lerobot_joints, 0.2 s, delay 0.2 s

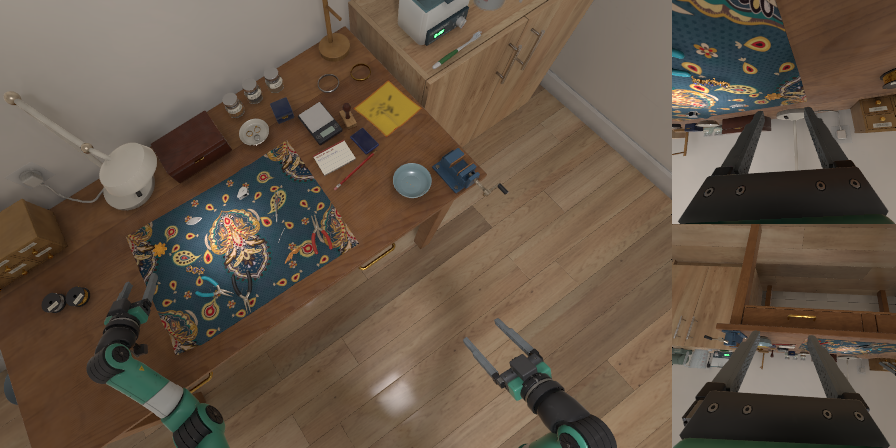R joints 1 46 103 -141 108 155, 509 -63 856, 49 59 -64, -78 63 0, 70. L joints 68 53 75 -158 79 158, 325 758 826, 61 51 -60, -64 77 0, 59. Torso joints 95. Base. Camera 408 157 1697, 25 20 -95, 36 -93 -10
{"right_j1.pos": 1.2, "right_j2.pos": 46.5, "right_j3.pos": 102.8, "right_j4.pos": -140.5, "right_j5.pos": 108.0, "right_j6.pos": 154.7, "right_grip.pos": 88, "left_j1.pos": 67.9, "left_j2.pos": 52.7, "left_j3.pos": 75.0, "left_j4.pos": -157.6, "left_j5.pos": 79.0, "left_j6.pos": 157.7, "left_grip.pos": 73, "t1.pos": 95.4, "forward.pos": 0.0, "left.pos": 0.0, "turn_left.pos": 0.0}

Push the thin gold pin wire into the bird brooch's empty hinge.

{"right_j1.pos": 1.2, "right_j2.pos": 46.5, "right_j3.pos": 102.8, "right_j4.pos": -140.5, "right_j5.pos": 108.0, "right_j6.pos": 154.7, "right_grip.pos": 88, "left_j1.pos": 69.4, "left_j2.pos": 47.1, "left_j3.pos": 101.6, "left_j4.pos": -154.7, "left_j5.pos": 101.9, "left_j6.pos": 163.4, "left_grip.pos": 86, "t1.pos": 95.4, "forward.pos": 0.1, "left.pos": -0.1, "turn_left.pos": 0.0}
